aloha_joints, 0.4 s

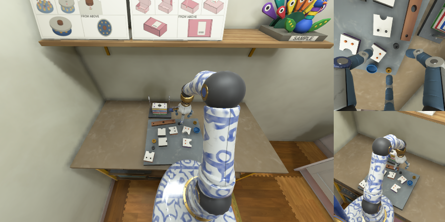R joints -6 26 -1 109 2 43 16, 505 49 152, 5 2 -100, 98 -21 4, 80, tips 0 -48 146, 42 24 147, -41 24 146. Torso joints 575. Base. Camera 18 152 776, 66 1 -75, 1 -100 0
[-0.112, 0.448, -0.014, 1.895, 0.034, 0.749, 0.281, 0.56, 0.000, -0.048, 0.146, 0.042, 0.024, 0.147, -0.041, 0.024, 0.146, 0.575, 0.000, 0.000, 0.000]

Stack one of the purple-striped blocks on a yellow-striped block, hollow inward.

[0.013, 0.508, 0.044, 2.069, -0.059, 0.518, -0.087, 0.57, 0.000, -0.048, 0.146, 0.042, 0.024, 0.147, -0.042, 0.024, 0.146, 0.575, 0.000, 0.000, 0.000]
